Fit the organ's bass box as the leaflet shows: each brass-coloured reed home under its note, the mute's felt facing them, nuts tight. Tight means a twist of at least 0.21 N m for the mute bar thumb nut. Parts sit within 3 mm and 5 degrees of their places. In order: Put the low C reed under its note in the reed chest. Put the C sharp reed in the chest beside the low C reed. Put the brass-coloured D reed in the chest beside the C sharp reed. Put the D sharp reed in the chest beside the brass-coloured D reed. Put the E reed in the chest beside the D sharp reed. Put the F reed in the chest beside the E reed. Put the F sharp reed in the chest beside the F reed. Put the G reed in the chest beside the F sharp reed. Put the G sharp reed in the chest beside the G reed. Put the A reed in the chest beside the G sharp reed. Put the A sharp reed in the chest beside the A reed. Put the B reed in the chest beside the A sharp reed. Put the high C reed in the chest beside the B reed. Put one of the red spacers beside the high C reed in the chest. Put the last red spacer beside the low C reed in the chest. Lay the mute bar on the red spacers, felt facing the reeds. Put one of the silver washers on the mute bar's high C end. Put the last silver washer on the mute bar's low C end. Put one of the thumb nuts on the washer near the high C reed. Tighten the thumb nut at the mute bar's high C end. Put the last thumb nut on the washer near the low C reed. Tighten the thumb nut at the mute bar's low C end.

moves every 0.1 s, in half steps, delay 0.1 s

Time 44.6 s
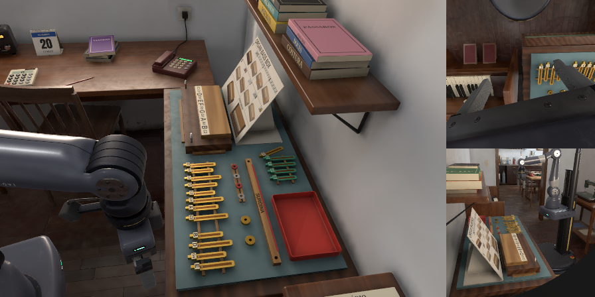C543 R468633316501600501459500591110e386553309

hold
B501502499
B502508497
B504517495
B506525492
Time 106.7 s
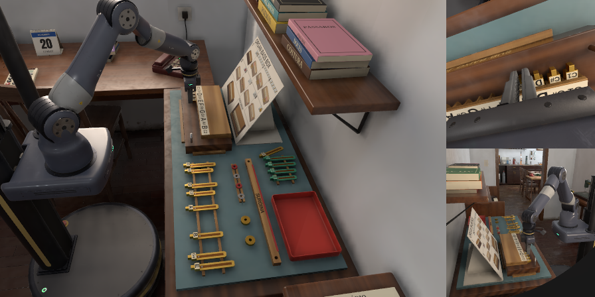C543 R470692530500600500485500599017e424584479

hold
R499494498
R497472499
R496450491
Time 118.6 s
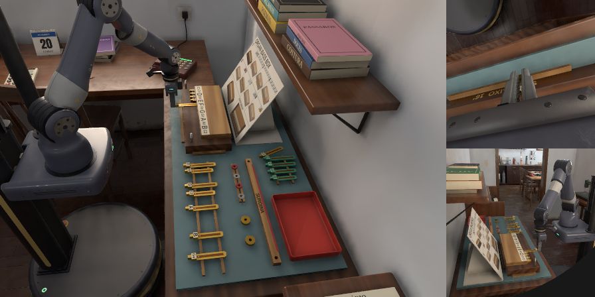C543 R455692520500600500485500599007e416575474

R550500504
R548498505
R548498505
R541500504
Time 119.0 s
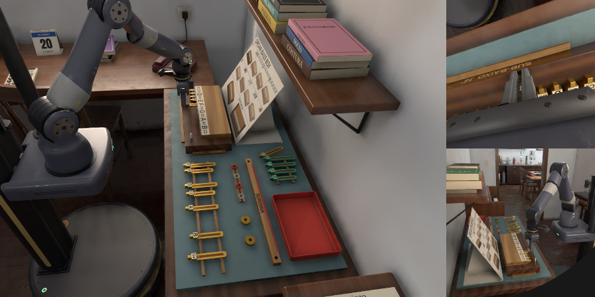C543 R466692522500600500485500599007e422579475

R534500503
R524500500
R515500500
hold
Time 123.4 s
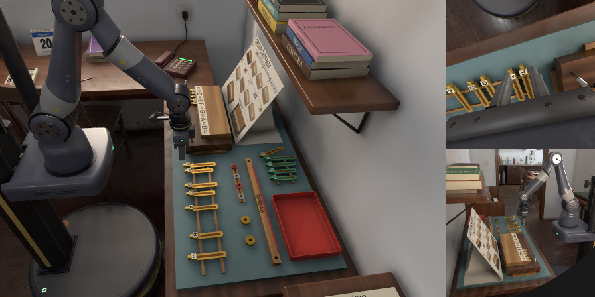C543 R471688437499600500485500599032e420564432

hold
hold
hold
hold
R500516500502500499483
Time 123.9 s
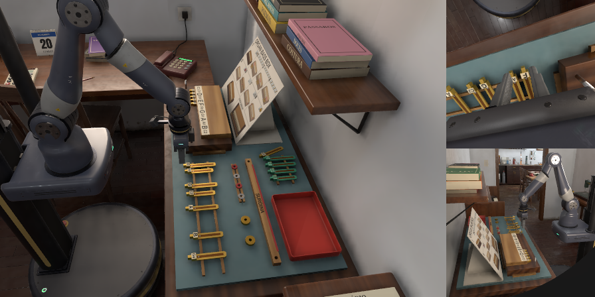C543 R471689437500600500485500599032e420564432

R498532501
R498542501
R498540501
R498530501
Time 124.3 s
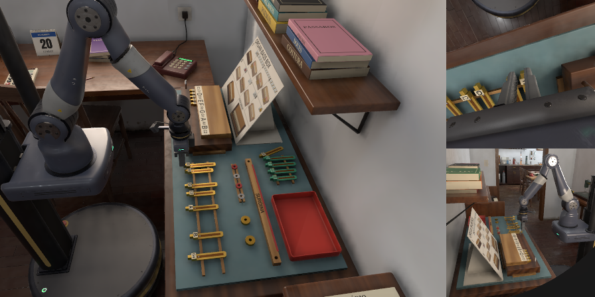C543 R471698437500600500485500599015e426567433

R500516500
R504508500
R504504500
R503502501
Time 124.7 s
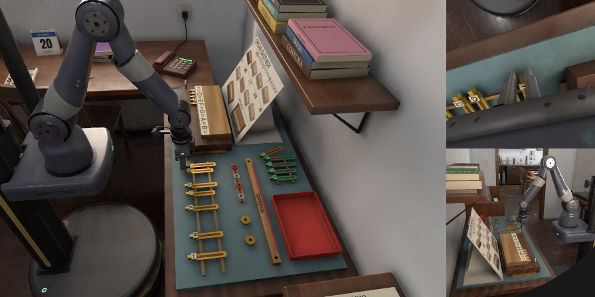C543 R472700437500600500485500599015e429569433

hold
hold
R499498498500500500485
hold
hold
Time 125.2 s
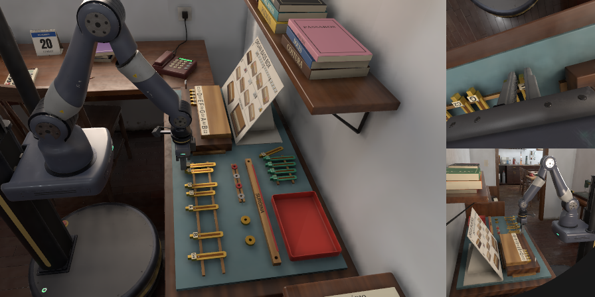C543 R472700437500600500485500599008e429569433

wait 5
R498500501
hold
hold
hold
R498476501
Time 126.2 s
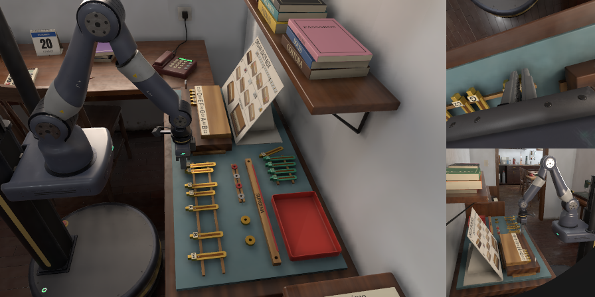C543 R472700437500600500485500599007e429569433

R496450502
R493424509
R485410522
R471422543
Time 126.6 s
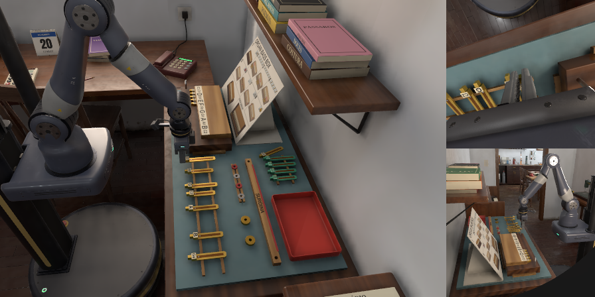C543 R471688439500600500485500599007e416562433

R458444564
R448470581500500500500
R444490588
R450504590
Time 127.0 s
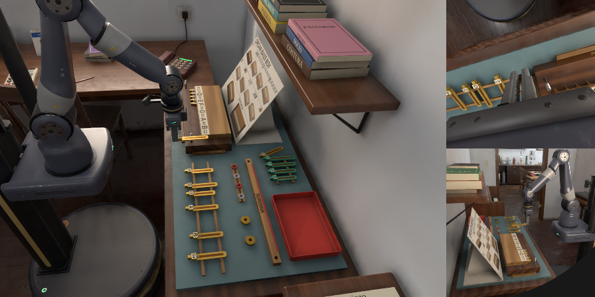C543 R461678454500600500485500599007e405558437

R456508595
R469514599
R477518602
R482522604
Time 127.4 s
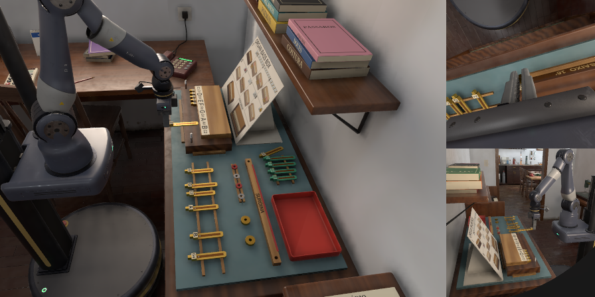C543 R452680476500600500485500599007e405560447

R486522602
R486522602
R486522598
R489524585501500497500
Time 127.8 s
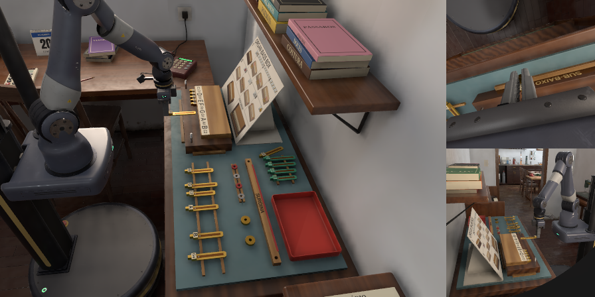C543 R449685498500600500485500599007e409565460

R492524567
R494528546
R495528528
R498518512
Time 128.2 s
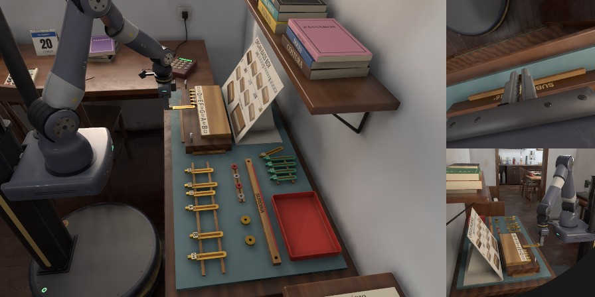C543 R447691512500600500485500599007e411570469

hold
R499498498
hold
R502498499
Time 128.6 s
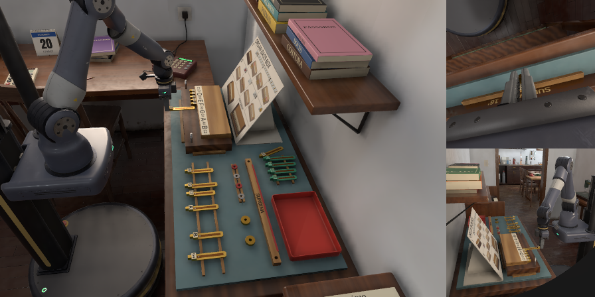C543 R447692513501600500485500599007e411570469

R518498501
R536500502
R547500503
R548498505
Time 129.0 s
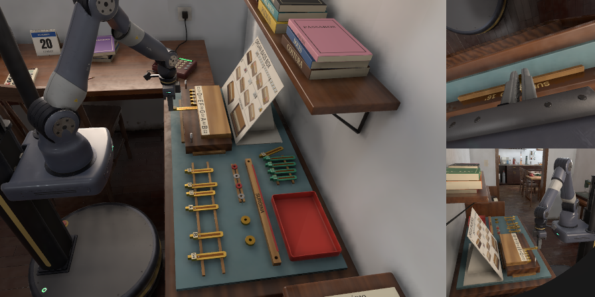C543 R453692514500600500485500599007e415572470

R549498507
R551500506
R550500504
R547500503
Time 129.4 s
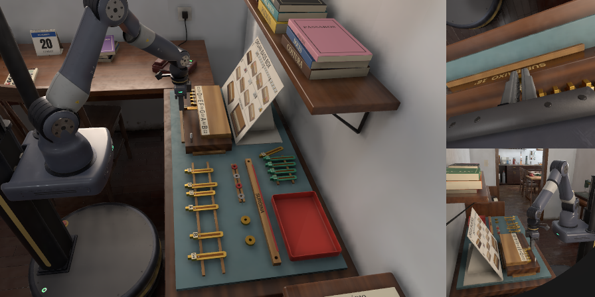C543 R464692515500600500485500599007e421576471

R539500505
R532500503
R522500501500502500500
R515500500
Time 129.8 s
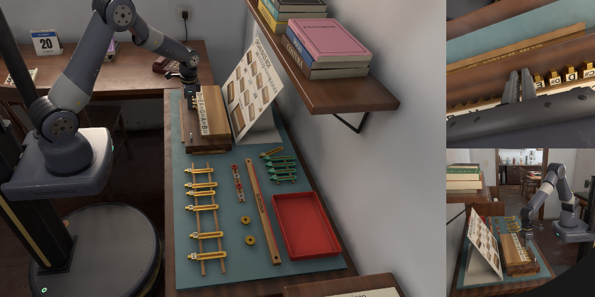C543 R472692517500600500486500599007e424580472

hold
R506502499
hold
hold
R501498497
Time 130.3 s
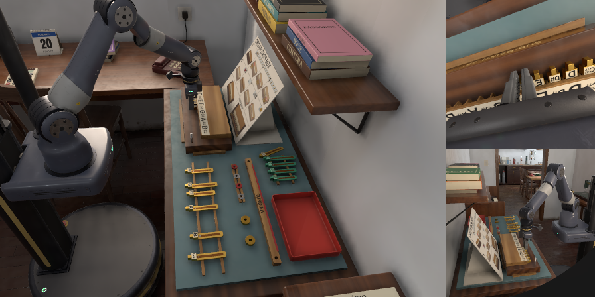C543 R472692517500600500486500599007e425580472

hold
R501498497500500500500
hold
R499498498
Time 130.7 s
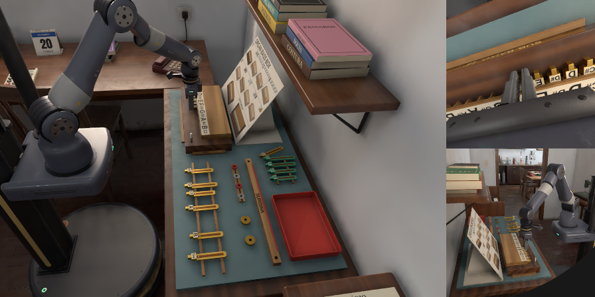C543 R472692517499600500486500599007e425580472

hold
hold
hold
R499498498500500500510
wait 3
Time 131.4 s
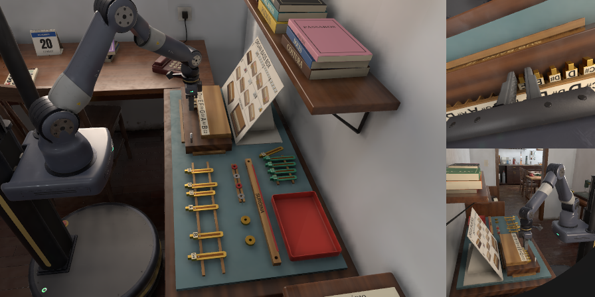C543 R472692517499600500486500599017e425580472

R499494498
R501476497
R502456495501500497500
R509440481
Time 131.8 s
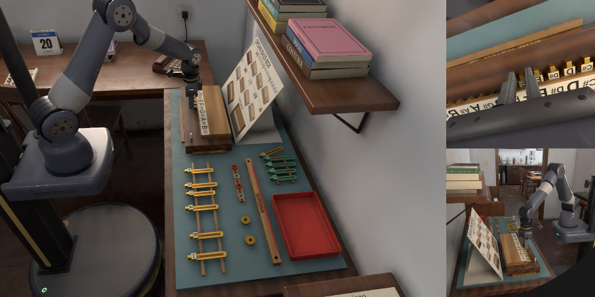C543 R472687516500600500486500599017e423577470

R520440461500498500505
R543462444501490502500
R565482434500484500500
R574494430500484500500
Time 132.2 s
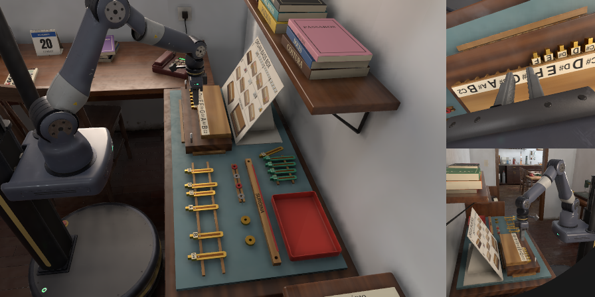C543 R481679505500600500479500598022e424574463

R576498430500486500500
R575498432500488500500
R577498432500488500500
R574500430500488500500
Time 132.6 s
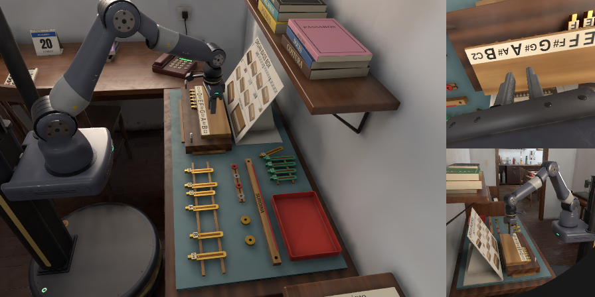C543 R499678490500600501469499595022e434578456

R576500430499488498500
R578498429499488498500
R575498432500488500500
R573500433500488500500
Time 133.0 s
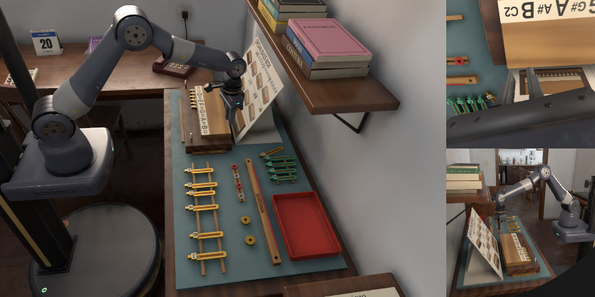C543 R516678475500600501460499592022e443585450

R577500432499488498500
R577500432499488498500
R575502432500488500510
R566518441500488500500
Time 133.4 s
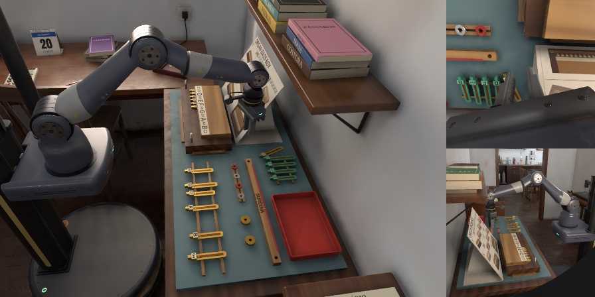C543 R533679461500600500452499588024e454597444

R551532452499490498500
R527538473
R509534490
R501520497
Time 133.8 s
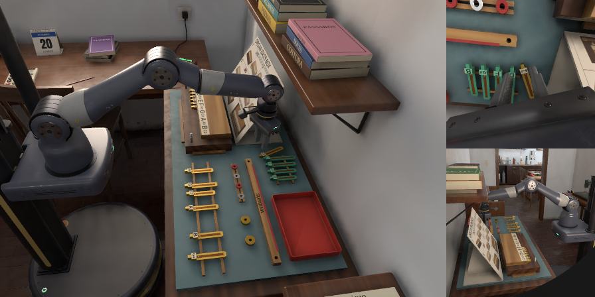C543 R541686454500600500448500585032e460607441

hold
hold
hold
R497500499500500500480
R497508499
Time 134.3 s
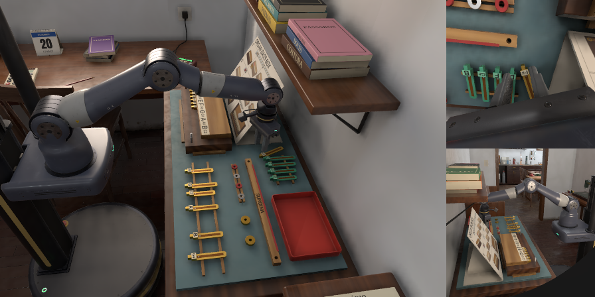C543 R541687454500600500448500585032e460607441

R496516502
R496520502
R498524501
R498538501
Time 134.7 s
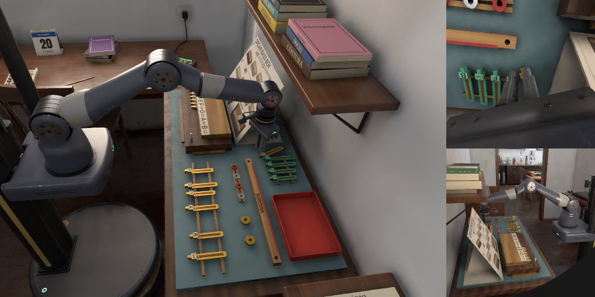C543 R541691454500600500448500585012e461609441

R500548500
R500542500
R500530500
R503516501
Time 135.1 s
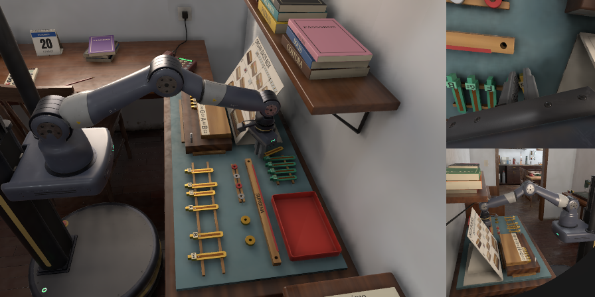C543 R541700454500600500448500585012e463613442

R503508503
R503500503
hold
hold
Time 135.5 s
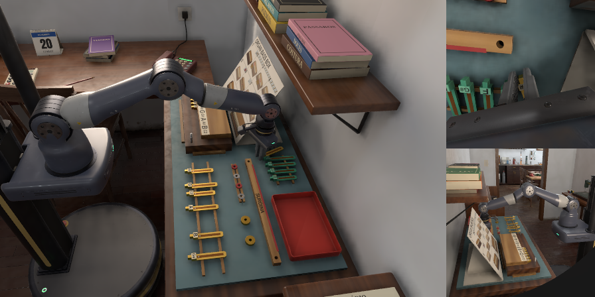C543 R542702455500600500448500585012e463615442

R497498499500498500488
hold
hold
hold
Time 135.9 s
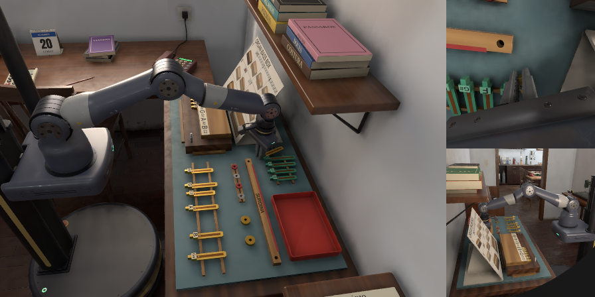C543 R542702455500600500447500585007e463615442

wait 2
R499476498
R499450498
R497422499
R488408498
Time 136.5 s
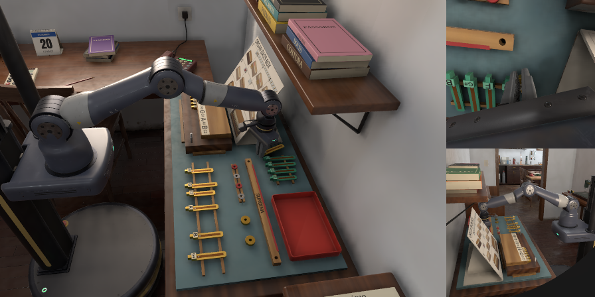C543 R542695455500600500447500585007e461611442

R470412496
R446428491
R420458487
R402484486
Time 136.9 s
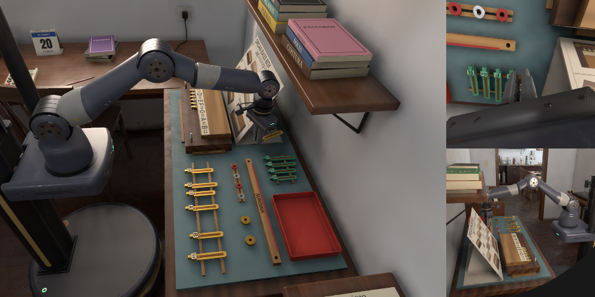C543 R531678453500600500447500585007e451592440

R398498486
R395498485
R395498485
R395498489
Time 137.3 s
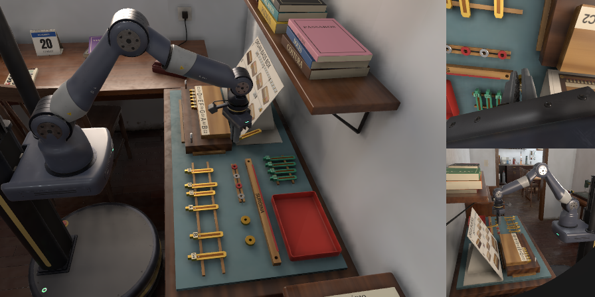C543 R511678451500600500447500585007e436575438

R396498497501504502500
R396496506500508500500
R399496518500518500500
R402498530501526502500
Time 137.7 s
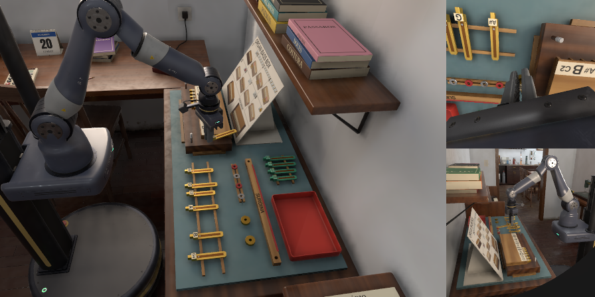C543 R488678451501600500451501587007e422565438

R401498539501528502500
R405498543500530500500
R410500550500530500500
R416502556500528500500
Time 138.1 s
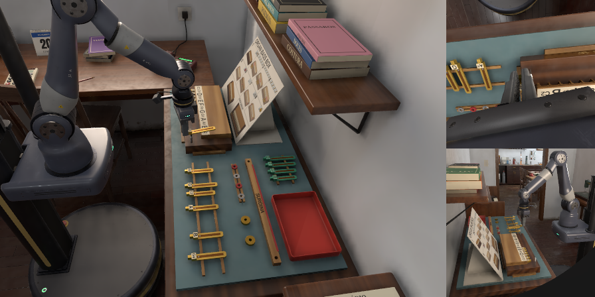C543 R467678460501600499472501596007e409560440

R431508572500522500500
R451514582503512501500
R467520591503504501500
R480522598
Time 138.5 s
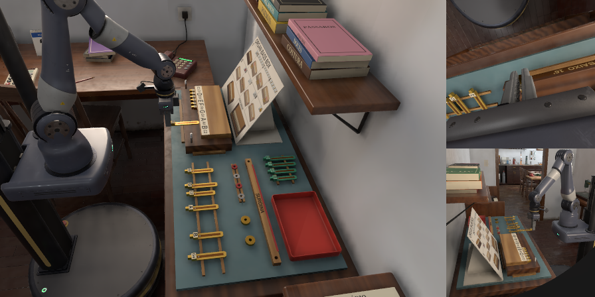C543 R453681476500600500486500599007e406560447

R487522600
R488524597
R491526585
R494526566
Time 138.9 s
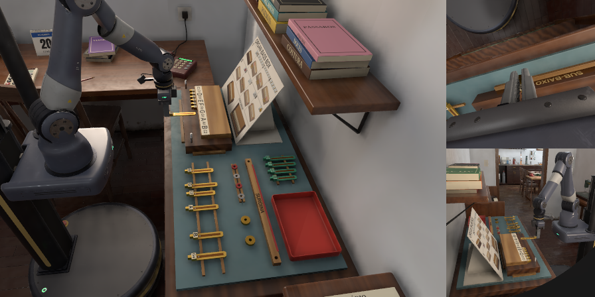C543 R449686498500600499486501599007e409565460

R496526545
R498526525
R498516512
hold
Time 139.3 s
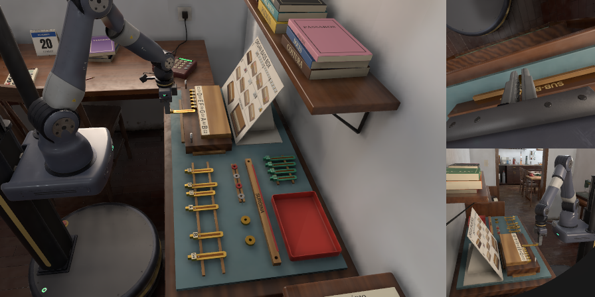C543 R448692506500600500486500599007e412569466

hold
hold
hold
R517500499
R536500502
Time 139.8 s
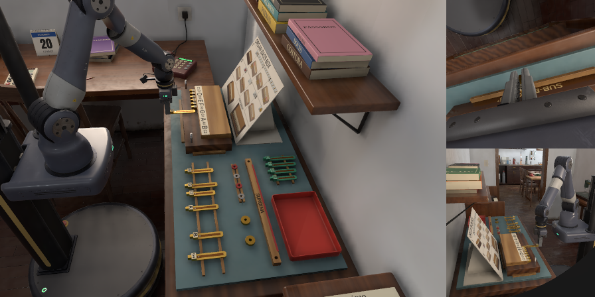C543 R449692507500600500485500599007e413569466

R545500504
R548498505
R548498505
R548498505
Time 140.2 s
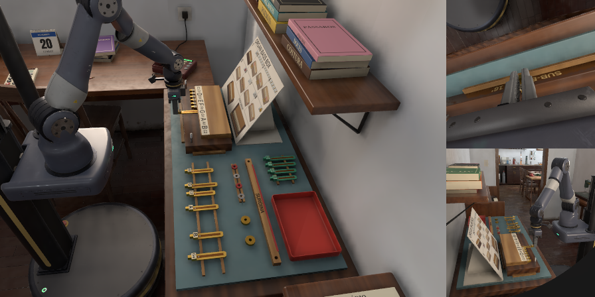C543 R459692508500600500485500599007e418573467

R548500505
R544500505
R537498504
R529498502
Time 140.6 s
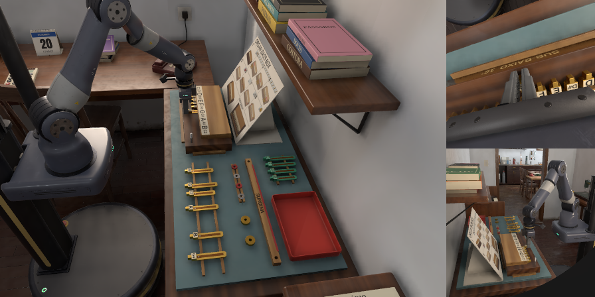C543 R469692510500600500485500599007e423577468

R522498499
R515500500
hold
hold
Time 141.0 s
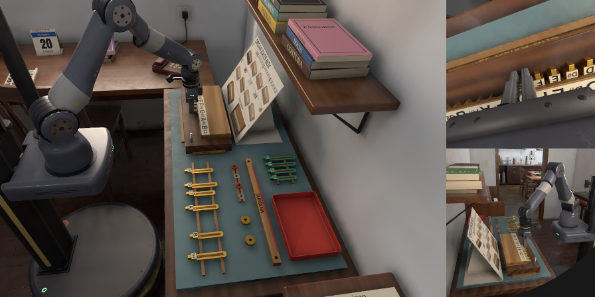C543 R473692510499600500485500599007e425578469

R499498498
hold
R499498498500500500500
hold
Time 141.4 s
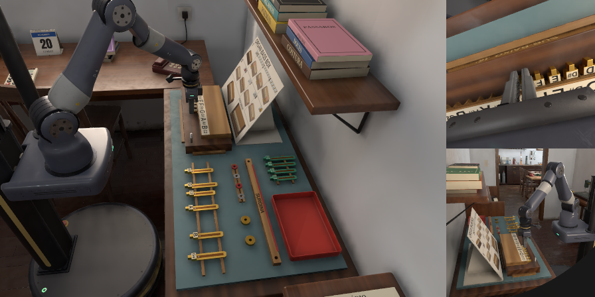C543 R473692510499600500485500599007e425578469

hold
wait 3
R499498498502500499510
R499498498500500500500
hold
